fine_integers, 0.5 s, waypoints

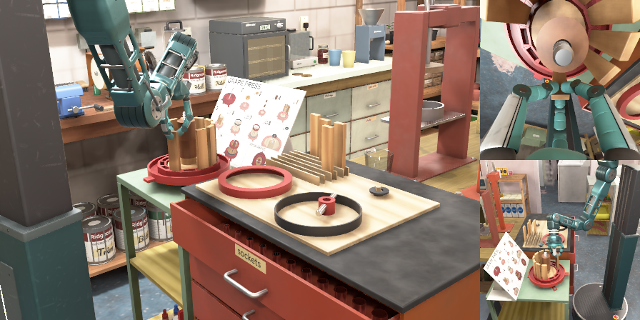R 445 192 88, -7 -5 -100, -24 -97 7, 10, tips 0 -11 150, 9 5 149, -16 9 153. Base. Camera -541 -871 481, 73 61 -32, 63 -77 -4
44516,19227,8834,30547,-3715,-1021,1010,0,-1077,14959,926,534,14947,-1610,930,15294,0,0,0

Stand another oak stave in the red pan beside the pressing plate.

44477,19205,10366,30538,-3713,-1036,2816,0,-2227,15265,1935,1127,15274,-1855,1055,15254,1,0,0
